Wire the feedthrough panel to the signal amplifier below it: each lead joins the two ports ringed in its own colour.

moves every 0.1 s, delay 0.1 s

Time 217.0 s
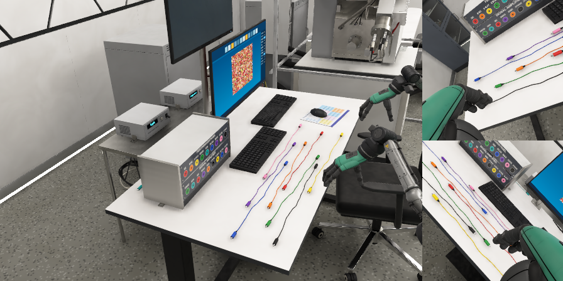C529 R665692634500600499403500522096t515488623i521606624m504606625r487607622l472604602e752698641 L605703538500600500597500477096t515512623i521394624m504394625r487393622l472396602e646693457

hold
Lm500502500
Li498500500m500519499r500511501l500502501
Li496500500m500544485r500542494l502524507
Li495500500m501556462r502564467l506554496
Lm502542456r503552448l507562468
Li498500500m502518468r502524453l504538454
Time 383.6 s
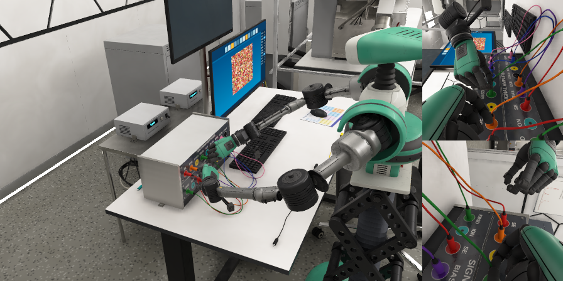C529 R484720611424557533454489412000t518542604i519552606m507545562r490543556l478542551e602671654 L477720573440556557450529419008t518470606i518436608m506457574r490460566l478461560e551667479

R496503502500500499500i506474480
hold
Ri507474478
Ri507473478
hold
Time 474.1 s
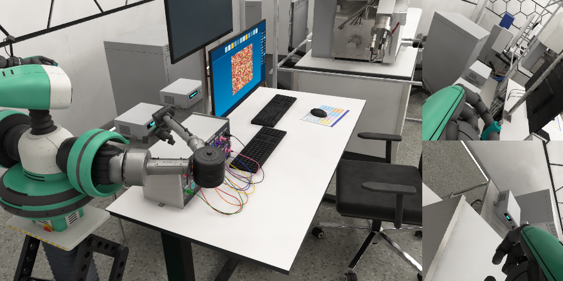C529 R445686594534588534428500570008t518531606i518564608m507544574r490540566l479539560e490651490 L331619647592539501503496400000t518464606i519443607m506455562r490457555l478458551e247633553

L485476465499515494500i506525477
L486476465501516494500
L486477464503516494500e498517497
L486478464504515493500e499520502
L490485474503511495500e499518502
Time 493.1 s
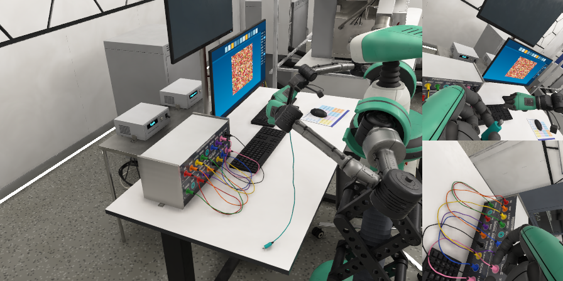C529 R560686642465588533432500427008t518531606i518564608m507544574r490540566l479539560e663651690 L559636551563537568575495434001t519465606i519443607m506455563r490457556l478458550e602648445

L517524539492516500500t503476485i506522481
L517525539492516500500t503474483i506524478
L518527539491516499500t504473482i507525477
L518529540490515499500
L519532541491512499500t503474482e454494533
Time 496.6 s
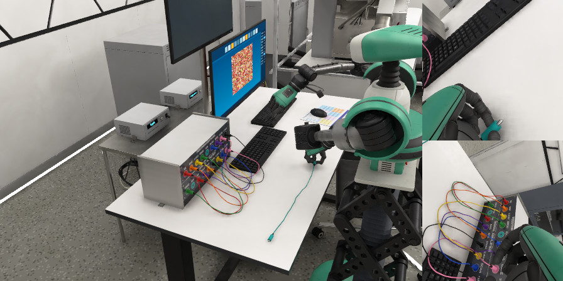C529 R560686642465588533432500427008t518531606i518564608m507544574r490540566l479539560e663651690 L608756648505600499588495454000t519464606i519443607m506455562r490457556l478458550e579676572

Lt499492497i502511493m500500499r500500499
Lt500497499i501504498m500501501r500500501l500501501
Lt501499500i500499500e500505497
Lt502500499r500500501
Lt501501499i500498500
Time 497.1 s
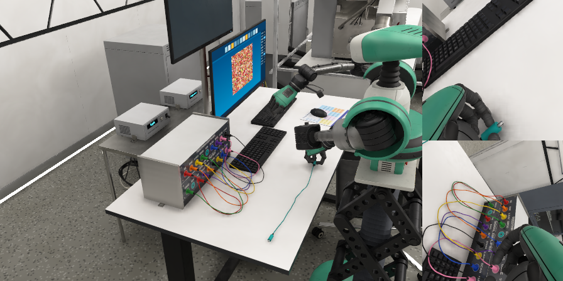C529 R560686643465588533432500427008t518531606i518564608m507544574r490540566l479539560e663651690 L608756648505600499588495453002t518466607i518442608m506455562r490456555l477458550e579677572

Lt501502499i500498499
Lt500504501i499497500
Lt500503500i499497500
Lt499501500m500501505r500502504l501500501
Li500498500m500500507r500501504l501502505
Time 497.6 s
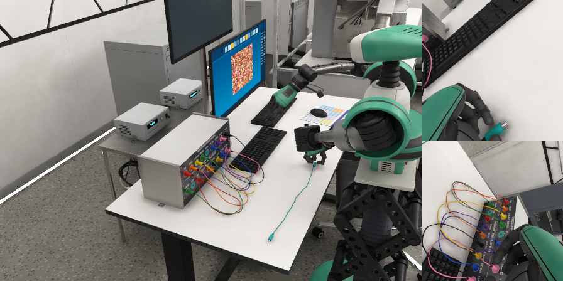C529 R560686643465588533432500427008t518531606i518564608m507544574r490540566l479539560e663651690 L608756648505600499588495453008t519469607i518438608m506455562r490456556l477458550e579678571

Lm500499507r500501504l501502507
R500500500 Lm500500506r500503504l501501504
Lm500501505r500502504e500506497
L500499499m500501504r500501504l500500502
L500498499r500499503e501508495
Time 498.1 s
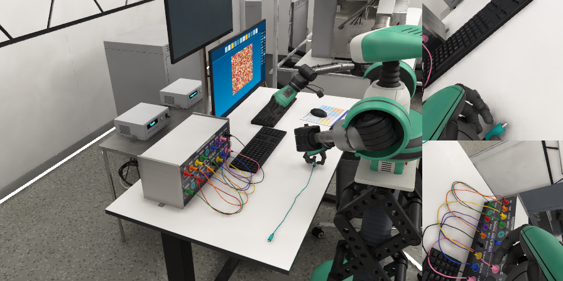C529 R560687643465588533432500427008t518531606i518564608m507544574r490540566l479539560e663651690 L608756648505600499588495454008t518469606i518436608m506456571r490460562l478460556e579678571

L500494499r500500502e500506495
L499489499m500500501r500500502l501500501e498504495
R500501500 L497482496499500500500e494503494
L494476493498500501500e491504491
L490472487497500502500l500501501e489506486
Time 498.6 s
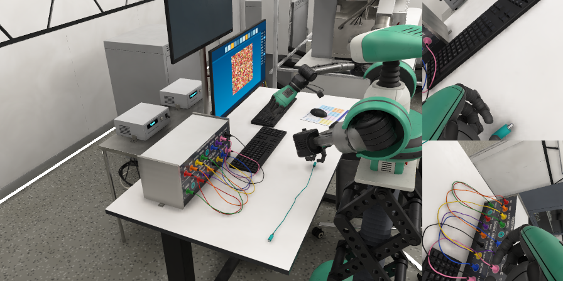C529 R560687643465588533432500427008t518531606i518564608m507544574r490540566l479539560e663651690 L607751647505600499588495454008t518469606i518436608m506456574r490460566l479460559e578681568

L484471481496500502500e487509481
L479474475495500503500
L476479470494500503500
R500500500 L474482468494500504500
R500501501 L472486466493500504500
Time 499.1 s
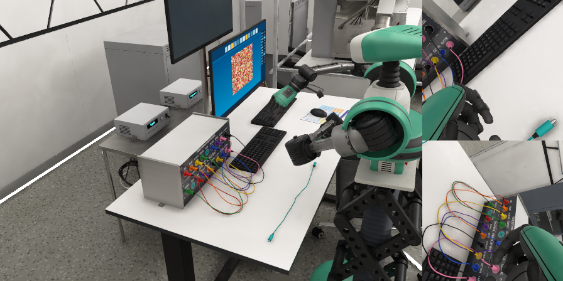C529 R560687643465588533432500427008t518531606i518564608m507544574r490540566l479539560e663651690 L598737636501600492589495454008t518469606i518436608m506456574r490460566l478461560e569683559

R499506503500503500500 L472490465493500504500e477489477
R498513505501507501500 L472492465492500504500e478488477
R498521508501512501500 L472494465492500504500e481489476
R498527510501516501500 L473495464492500504500e482490474
R499530511501518501500 L474495464492500504500
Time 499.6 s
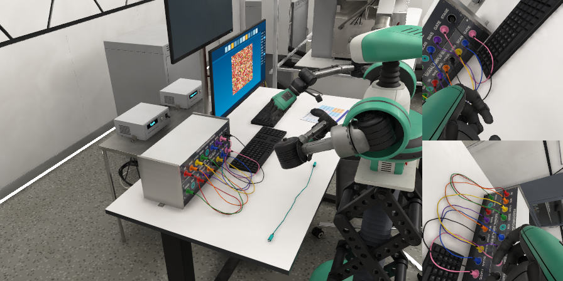C529 R560692645468587537425500433008t518531606i518564608m507544574r490540566l479539560e663653690 L583732618494598480589496454008t518469606i518436608m506456574r490460566l478461560e558678547

R501530511502518502500 L475496463492500504500
R503528509502519501500 L476497462492501504500
R505527507502519501500 L477498461492500505500
R507526506503519501500 L479499460492500505500e490488473
R509525505503519501500 L480499460492500505500e491487472
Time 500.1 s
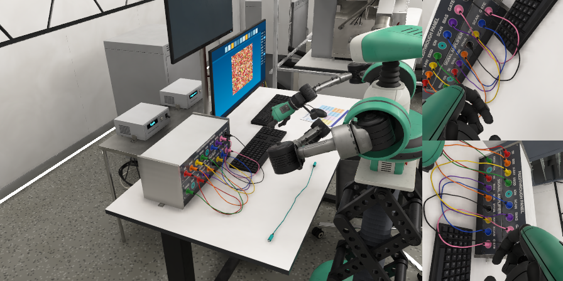C529 R561707651481586547408500462008t518531606i518564608m507544574r490540566l479539560e661660688 L569730598486593467589497454008t518469606i518436608m506456574r490460566l478461560e550673532

R511523504502519501500 L481500459492500504500e493488471
R513523503502519501500 L482501459492500504500e495490470
R516521501502519500500 L484502458492500504500e496491470
R519519499502519500500 L485502457492500504500e498491469
R522517497503519500500 L486503457493500504500e502495466
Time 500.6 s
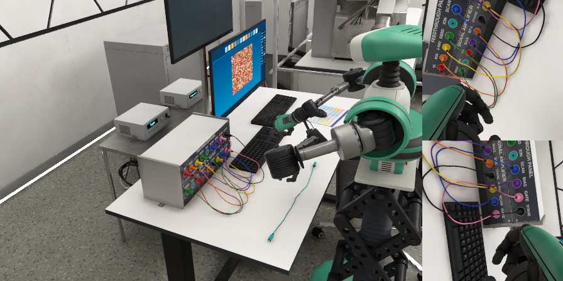C529 R568720653498584554400500495008t518531606i518564608m507544574r490540566l479539560e656668686 L559730576478587455589498454008t518469606i518436608m506456574r490460566l478461560e547667516

R523515495503519500500 L487503457493500504500
R526515494502519500500 L488505456493500504500
R528514493502519499500 L489507456493500504500
R531515492502518499500 L490509457494500504500
R533518491502517499500 L490511458494499503500e509493469
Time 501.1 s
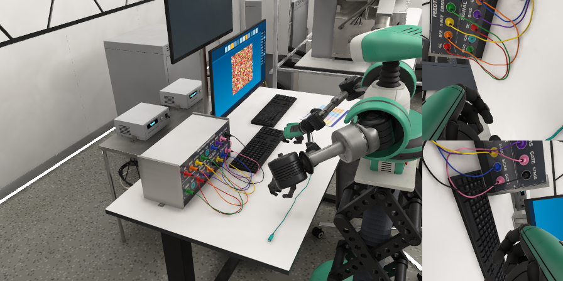C529 R581728650517582554404500530008t518531606i518564608m507544574r490540566l479539560e652676682 L551732553472579445589499454008t518469606i518436608m506456574r490460566l478461560e548664498

R536523490502512499500e504514493 L492513461495500503500e509493473
R537527490e510510496 L494515466496500502500
R533527491 L497516473e512502478
R526526492 L499517480e513508482
R517521493 L501516487e510510489
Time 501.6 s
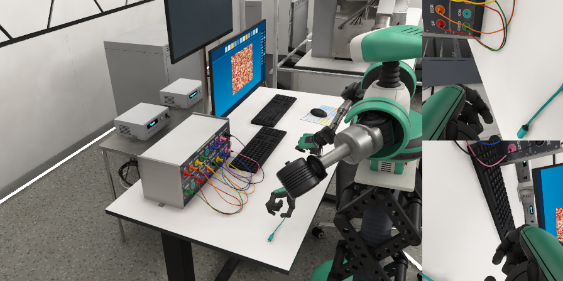C529 R600740645527581553411500545008t518531606i518564608m507544574r490540566l479539560e656683678 L547739534469573440589500454008t518469606i518436608m506456574r490460566l478461560e553662484

R511517495 L502514493e506509496
R505509498 L501508497500500501500e503506499
R502503500
L500500500
hold
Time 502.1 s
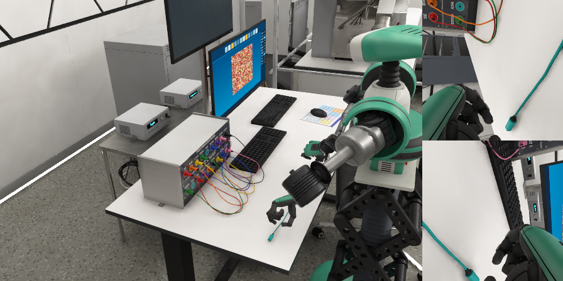C529 R605747643527581552411500545008t518531606i518564608m507544574r490540566l479539560e658686677 L547745531469573439589500455008t518469606i518436608m506456574r490460566l478461560e556665480

R500501500 L500501500
R500506499500499500500 L498506502500501499500
R500512498500498500500 L495511504500502499500
R500516498500497500500 L494516505499504500500
R499518499500496500500 L494518505499504500500
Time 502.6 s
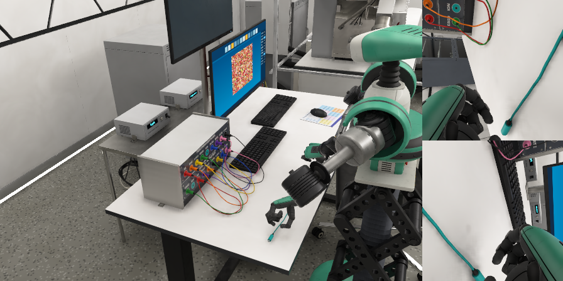C529 R605751642526581553410500544008t518531606i518564608m507544574r490540566l479539560e658686677 L546748532468573440588500453008t518469606i518436608m506456574r490460566l478461560e556666481

R500517499 L496517504500503500500e502510503
R500514500 L497514502e504510500
R500510500 L499511501
R500507500 L499508500
R500504500
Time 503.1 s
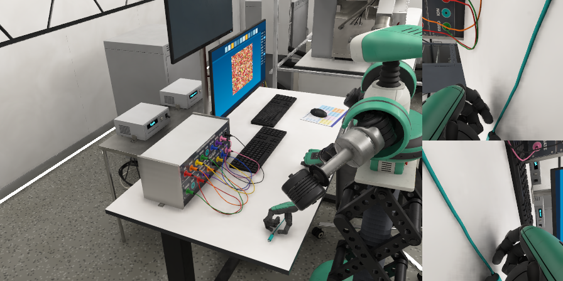C529 R605758642524581554409500541008t517530606i518564608m507544574r490540566l479539560e658689675 L544756533466573441587500450008t518469606i518436608m506456574r490460566l478461560e557671484

R500504500499499500500
L499500501
Ri500500501
hold
Rt501500501 L500501500t500501500
L500502500
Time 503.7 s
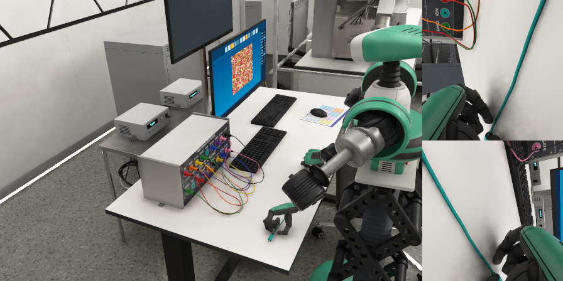C529 R605758642523581553409500541008t517531606i518563607m507544574r490540566l479539560e659688675 L544757533466573441587500450008t518469606i518436608m506456574r490460566l478461560e557671484

L500503500
R499500500500500500500i500500502 L500500500t500501501
hold
Rt502499501 Lt500500501
Li500500501
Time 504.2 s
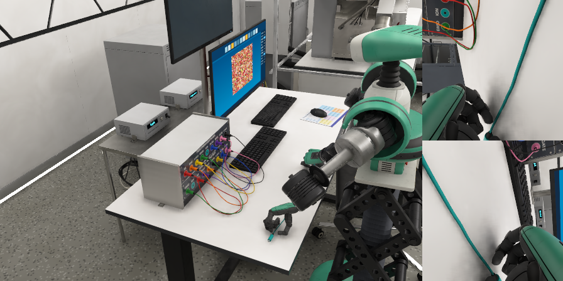C529 R605758642523581553409499541007t517531606i518562608m507544574r490540566l479539560e659688675 L544757533466573441587500450009t517470606i518436607m506456574r490460566l478461560e557671484

hold
Ri499502501 L499500500
hold
R501500498 L498499499i499500500
R501500497 L497500498
R501500496 L497501498
R501501497 L498501499
R501501498
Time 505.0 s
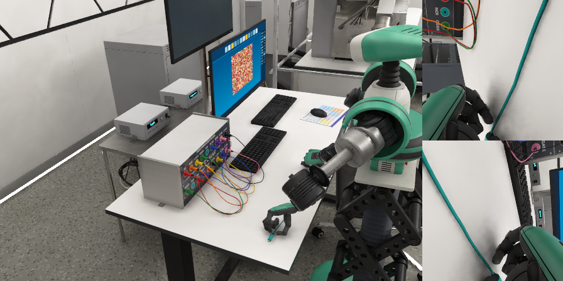C529 R605757641523581553409499541009t518530607i517564609m507544574r490540566l479539560e658689675 L543757533466573441587500450008t517470607i518437608m506456574r490460566l478461560e557671483

Ri500500499
Rt500500501
Ri500499499 Lt501500500
Rt500504500i501495500 Lt501495500i501505500
hold
Ri500495500
Rt500502500i500495500 Lt500498500i500505500
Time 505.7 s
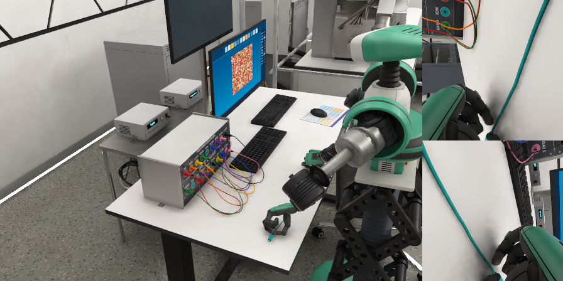C529 R605758641523581553409499541004t517533607i518561608m507544574r490540566l479539560e658689675 L543757533466573441587500450004t518467607i518440608m506456574r490460566l478461560e557671483

Ri501495500 Li500505500
Rt500502500i501495500 Lt500499500i500505500
Rt500502500i501495500 Lt500498500i501505500
Rt500503500i500495500 Lt500497500i501505500
Rt500503500i500495500 Lt500497500i501505500
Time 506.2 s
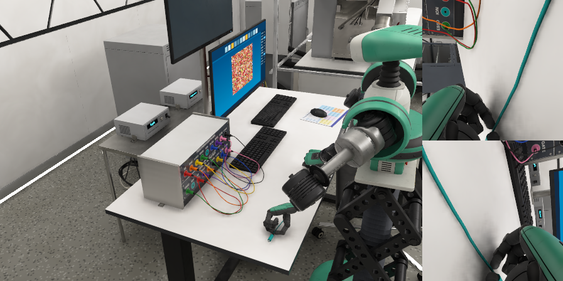C529 R605757641523581553409499541000t517536607i519555608m507544574r490540566l479539560e658689675 L543757533466573441587500450000t517464607i519445608m506456574r490460566l478461560e557671483

Rt500503500i500496500 Lt500496500i500505499
Rt500504500i501496499 Lt500496500i500505499
Rt500505500i501495499 Lt500495499
Rt500502499i500498499 Lt500498498i500503498
Rt500503498i500496498r500500499 Lt501494496i502506496m500500498r500500498l501500498
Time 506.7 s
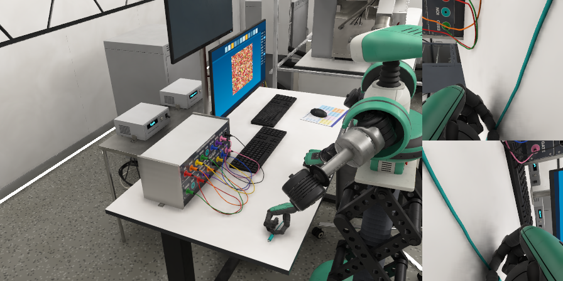C529 R605757641523581553409499541000t517539607i519552608m507544574r490540566l479539560e658689675 L543756533466573441587500450000t517461608i519448609m506456574r490460566l478461560e557670483

Rt501507496i501493496m500500497r500500497l500500497 Lt501491494i502509494m500500497r500500497
Rt501509495i502491495 Lm500500497l501500497
Rm500500497r500500497 Lm500500497r500500497
Rm500500497r500500497l501501498 Lm500500497r500500497l501500497
R501500500t501509495m500500497l501501498 L501500499m500500497r500500497
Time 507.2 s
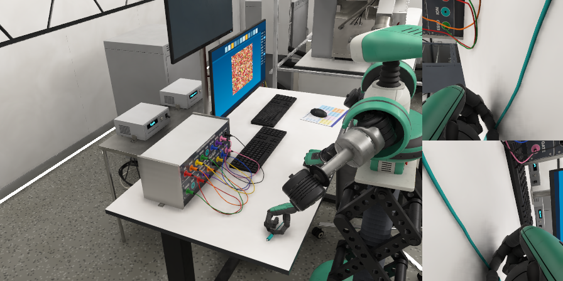C529 R605757641523581553409499541000t517539607i519552608m507544571r490540563l479540557e658689675 L543757533466573441587500450000t518461606i519449608m506456571r490460563l479461557e557671483

R501498500m500500497r500500497l501501498 L501498499m500500497r500500497l500500498
R501494500m500500497r500500497l500500498 L500494499m500500497r500500497l500500498
R500489500t501508495i502493495m500500497l500500498 L500489500t501493496i502507496m500500497l500500498
R500485500t501506497i501495497m500500497r500501497l500500498 L500485500t500495497i501505497m500500497r500499497l500499498
R500482500t500505497l500501498 L500483500t500496498m500499498r500499499
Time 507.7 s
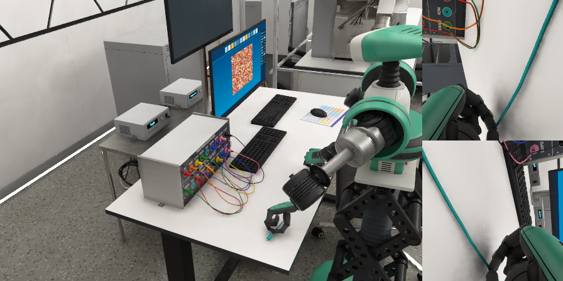C529 R605755641523581553409500541000t518539607i520552608m507544566r490540559l479540554e659688675 L543754532466573441587500450000t518461606i521449608m507456566r490460559l479461553e557669482

R500485500m500501499r500502499 L500486501i497504498r499498499l500499500
L500492501l500499500
Rl500500501 Lm500500501
R500500500 Lr500499500
hold
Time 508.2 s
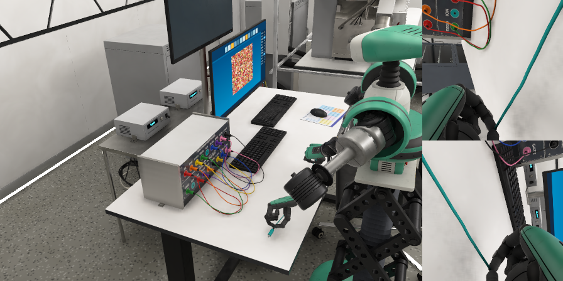C529 R605750641523581553409500541000t517538607i519552608m507545564r490542557l478541552e659687676 L543749533466573441586500450000t517461607i519449608m507455564r490458557l478459552e558667480

R496496500500499500500 L497497502500502500500
R489490499501497500500m500500501 L492491505499504500500l500500501
R479485498502493501500 L486486511499507500500
R470481496503489501500 L481482516498512501500e497487498
R464481492503485502500e479493501 L478482519498516501500e497484497
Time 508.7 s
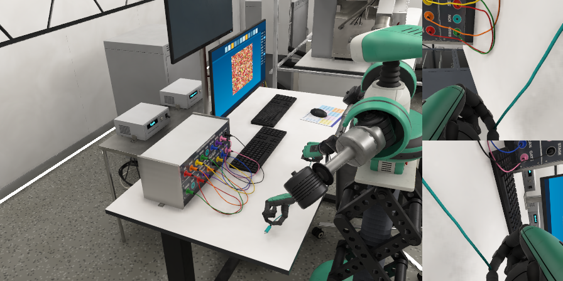C529 R601746641520581556407499536000t517538607i519552608m507545565r490542558l478541553e657686677 L540746535463572442584499445000t517461607i519449608m507455565r490458558l478459553e557665479

R461483489504483502500e477493500 L477484521498517501500
R461487486504482503500e479494498 L478487522498518502500i501505497
R462489484504481503500 L480490522498518502500t501494497i501506496l501500499
R464493483504481503500t501506497m500500499l500500499 L482494521498518502500m500500499r500500499
R466496483503482504500t501507496i501494496r499501499 L482496522498518502500t501493496i502507495l500499499
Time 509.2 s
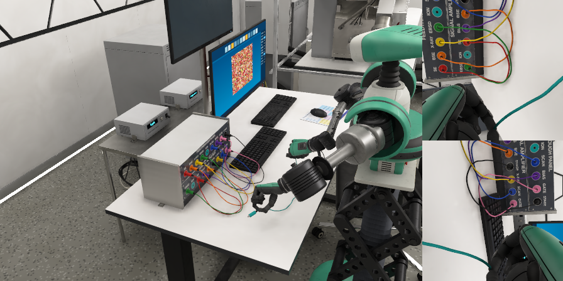C529 R580738635499577564400493506000t517538607i519552608m507545565r490542558l478541553e646683676 L528738547445569453563498423000t517461607i519449608m507455565r490458558l478459553e556658478

R466498483503481504500t501508496i501493496m500500498 L482498522498518502500t501492496i502508495m500500498l500499499
R468499483503481504500t501509495 L483500522499518502500t501491495r500499499
R468500482502481505500i502492495r500501499l500500499e488494498 L484502521499518502500i499508495
R469501482502481505500e488493498 L484502521499518503500e499500501
R469502482502481505500e489494498 L483502521499518503500e500502500
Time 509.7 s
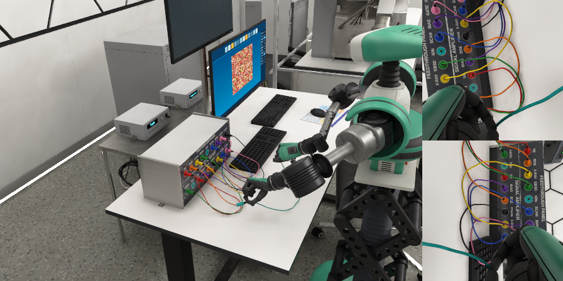C529 R561737626472571564405487473000t517539607i519552608m507545563r490543557l478541552e639681674 L519737559430565471536497407000t517461607i519449608m507455563r490457556l478458551e555656479

R468503484501481505500e490495498 L482503520499518502500
R466503486501481505500e490494499 L480503518499518502500
R465502488500481505500 L479503518500518503500
R464502490500481505500 L478503517500518503500
R462503492500481505500 L477503517500518503500
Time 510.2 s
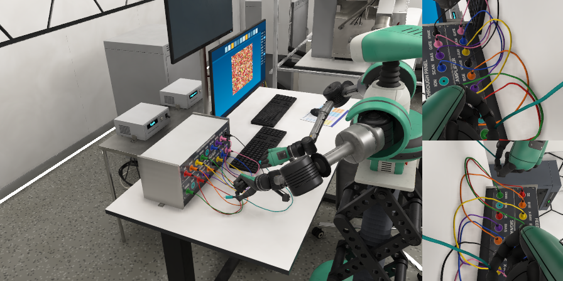C529 R543738618446566553421481442000t517539607i519552608m507545563r490543556l478541551e633678673 L508738570421561494504496400000t518461607i520449608m507455563r490457556l478458551e554656481

R460503496499481505500 L476503517500519503500
R457503499498481505500e489498493 L475503517500519502500
R459503502499483505500e490502491 L475503516501517502500
R465503505499486504500 L477503514501514502500
R470503506498488503500 L480504511500512502500
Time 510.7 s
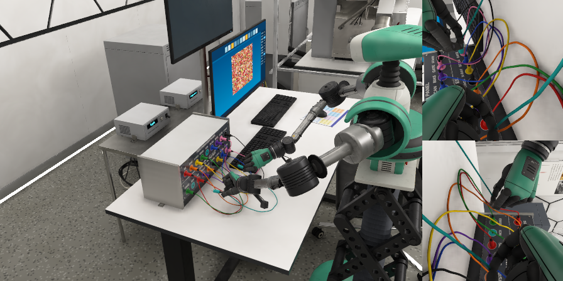C529 R521739615426560531445475420000t517539607i519551608m507545563r490543556l478541551e627677670 L496740581420556521472496404000t518461607i520449608m507455563r490457556l478458551e553661485

R472502507498489503500 L480502511500510502500
R472502509499491502500 L479503509500509501500
R474504512500493501500 L478502510500508501500t500493496i500507495
R479505511e501529470 L480501510501505501500i500507496
R486505509e496514479 L485500508t500494497i500506496
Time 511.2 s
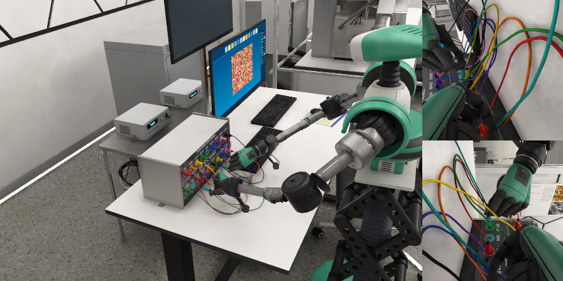C529 R505740619419557516462471412000t517539607i519551608m507545563r490543556l478541551e627691659 L485742587424555535455495411000t518461607i520449608m507455563r490457556l478458551e557678490

R491499504e495504490 L492500505t501496498i501504498
R497498501t501507496i501494496e498501496 Lm500500501r500501501
Rt501505497i501496497e500501500 Lm500500502l501501501
Rm500500501r500499501l501500501 Li501505497
L500499500
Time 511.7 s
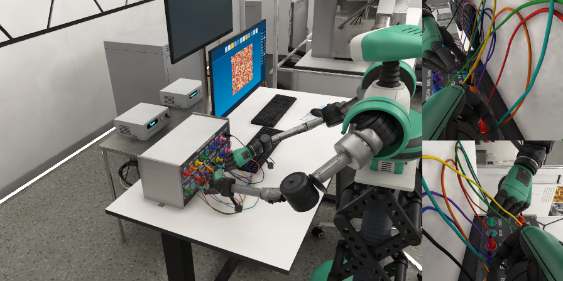C529 R501741621419556516463471412000t517539607i519552608m507545563r490543556l478541551e626695653 L480742590424554537454495411000t518461607i520449608m507455564r490458557l478458551e557681495

hold
Rm500500501r500500501
Rl500500501
hold
L498499502r500500501
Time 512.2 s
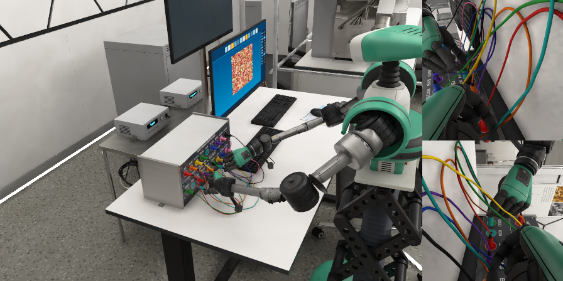C529 R501741621419556516463471412000t517539607i519552608m507545565r490542558l478541552e626695654 L480742590424554537454495411000t518461607i520449608m507455565r490458557l479459552e557681494

L496499505
L495498507
L495498507
L495499504
L494500500
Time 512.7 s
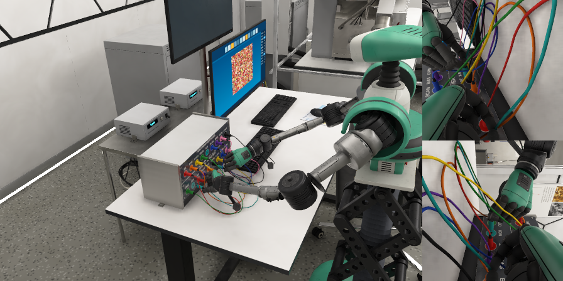C529 R501741621419556516463471412000t517539607i519552608m507545565r490543558l478541553e626695654 L479741592424554537454496411000t518461607i520449608m507455565r490458558l479459552e556681497

L494500497
L495500497
L495499498
L495499498
hold
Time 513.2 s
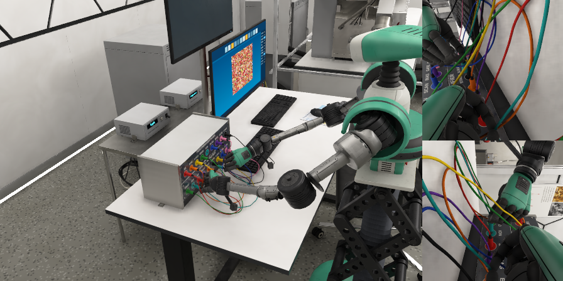C529 R501741621419556516463471412000t517539607i519552608m507545565r490543558l478541553e626695654 L476741592424554537454495411000t518461607i520449608m507455565r490458558l479459552e556681499

hold
L499500500t500494497r500500499
Lt500495498
hold
Lt501492496i501507495m500500501
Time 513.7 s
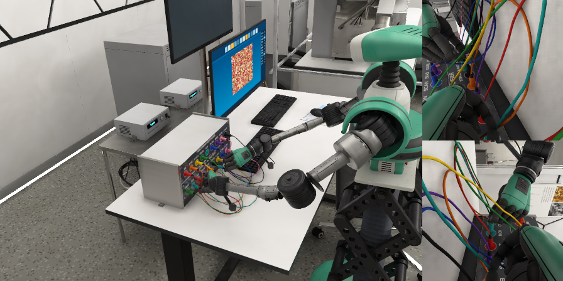C529 R501741621419556516463471412000t517539607i519552608m507545565r490543558l478541553e626695654 L475741591424554537454496411000t518461607i520449608m507455565r490458558l479459552e555682500

L499500502t501486492i502513491r500500501l500500501
L499500504t503479485i504519484
L500500505t503478484i504520483m500500499r499499499l500499500
L499500505t504476482i505522481m500500498l500499499
L496499505t504474480i506523479l500499498
L494499504t505472477i507525476r500500499
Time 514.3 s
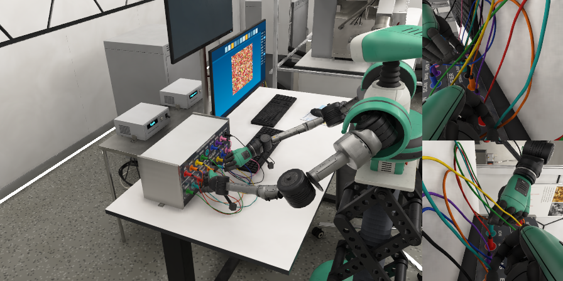C529 R501741621419556516463471412000t517539607i519552608m507545565r490543558l478541553e626695654 L475742593424554537454495411000t518460606i519449608m507455565r490457557l478458552e555682501

L493498504t505472476i507525475m500500499r500500499
L491498504
L489498505t505472477i507526476
L488498505
L490499505
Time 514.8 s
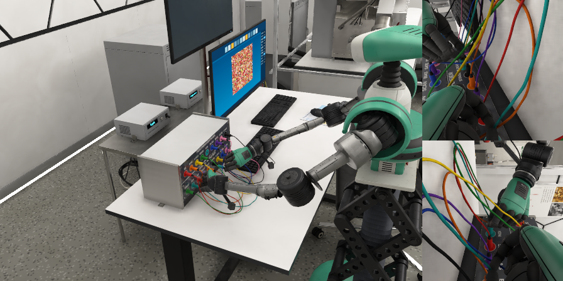C529 R501740621419556516463471412000t517539607i519552608m507545565r490543558l478541553e626695654 L474741594424554537454495412000t518459605i519449607m507455563r490457556l478458551e555682503

L487498505
L485498505
L483498506
L482498506t505473479
L497503502500500500500i506527479
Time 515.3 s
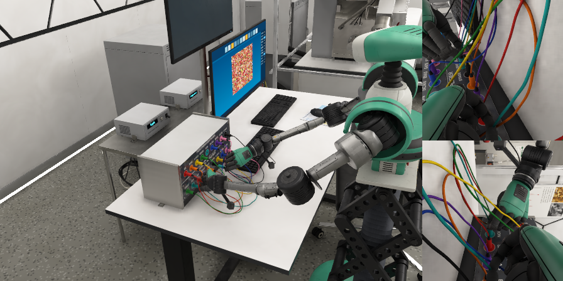C529 R502740620419556516463471412000t517539607i519552608m507545565r490543558l478541553e626695654 L473741594425554537453495412000t518459604i519448606m507455563r490457556l478458551e555682505

hold
L496503502i507527477
Lt505474478
hold
hold
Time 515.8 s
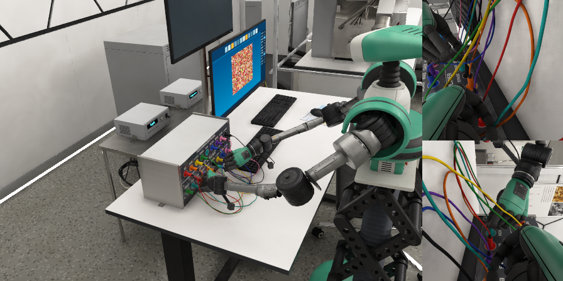C529 R501741621419556516463471412000t517539607i519552608m507545565r490543558l478541553e626695654 L474742594425554538453495412000t518458605i519448607m507455563r490457556l478458551e555682504

hold
L500500500
L504500498
L505501498
Lt504477481i506525480m500499499r500499499
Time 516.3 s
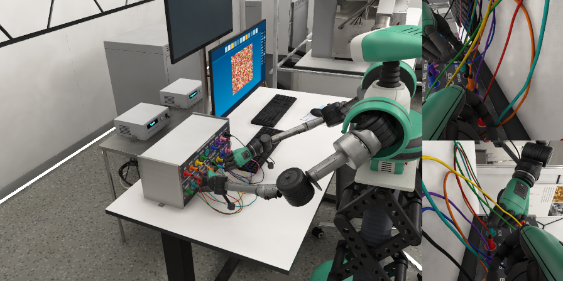C529 R501741621419556516463471412000t517539607i519552608m507545565r490543558l478541553e626695654 L474742594424554537453495412000t518458606i519448607m507455563r490457556l478458551e555682503

Lt504478482i506524481
Lt505476479i507526478
Lt505472475i507527474
hold
L500499500m500500501
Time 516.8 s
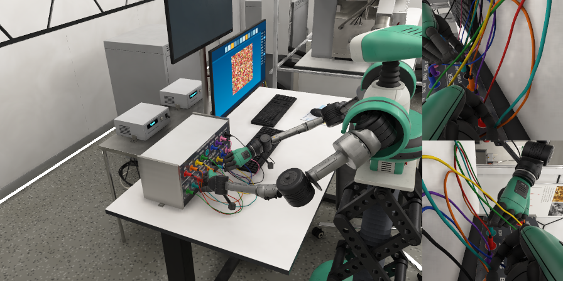C529 R501741621419556516463471412000t517539607i519552608m507545565r490543558l478541553e626695654 L475742594425554537453496412000t518459606i519449608m507454562r490456556l478458551e555682502

Li507527473
hold
L501500499
L502501499t505473476i507527474r500501500
R501499499 L503501498t503483487i504517485m500500502r500501502l501501502
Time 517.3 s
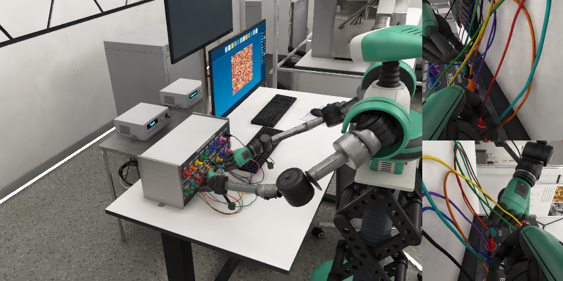C529 R501741621419556516463471412000t517539607i519552608m507545565r490543558l478541553e626695654 L474742594425554537453496412000t518458607i519448608m507454563r490456556l478458551e555682502

R503499498 L504501498t501499497i501500496m500502507r500501505l501501503
R508499496 L504501498t500510500i499489499r500502509l500501505
R513498494499500501500 L505501497t500512501i498487499m499501508l500501504
R519496491 L510500495t501513501i498488500m499500506
R524495487498501501500 L515497493t500505500i499496501r500500502l500500502
